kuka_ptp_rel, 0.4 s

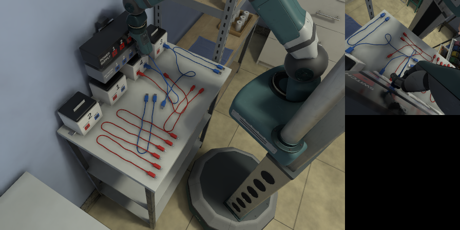R joints -31 41 87 53 -163, 567 276 165, 57 14 -81, -78 -19 -59, 0, tips 50 55 112, 21 46 120, 5 40 64. Torso joints 714. Base. Camera -109 656 841, 42 -38 -82, -61 -79 5

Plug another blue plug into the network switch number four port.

PTP_REL {A1 -0.27, A2 -1.87, A3 2.92, A4 -1.15, A5 0.27}
